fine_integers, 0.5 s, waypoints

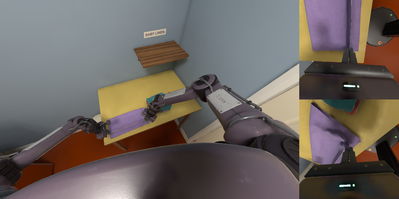R 440 -35 46, -3 34 -94, -68 -69 -23, 2. L 393 261 44, 3 -23 -97, -99 -16 1, 2. Base. Camera 126 -11 841, 54 -10 -83, -18 -98 0
43989,-3455,4630,-26234,10287,2198,179,39266,26120,4418,22628,-19333,2538,178,0,0,0

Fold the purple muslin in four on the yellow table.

42669,-3664,3324,-26345,10043,2120,0,37962,25858,3117,22721,-19431,2291,9,4,1,0
